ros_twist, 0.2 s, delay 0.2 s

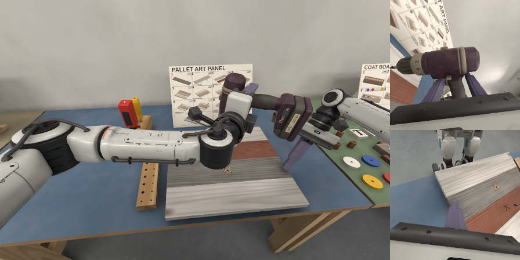R 503 -333 52, -29 41 -87, 48 85 24, 0. L 578 -166 288, 87 -50 -7, 4 -6 100, 59. Base. Head 0 40. Camera 156 0 515, 77 0 -64, 0 -100 0

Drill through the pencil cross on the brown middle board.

right_twist: {linear: {x: 0.000, y: 0.000, z: 0.000}, angular: {x: 0.00, y: 0.00, z: 0.00}}
right_gripper: {position: 0.000}
left_twist: {linear: {x: 0.000, y: 0.000, z: 0.000}, angular: {x: 0.00, y: 0.00, z: 0.00}}
left_gripper: {position: 0.049}
cmd_vel: {linear: {x: 0.000, y: 0.000}, angular: {z: 0.00}}
head: {pan: 0.00, tilt: 0.00}
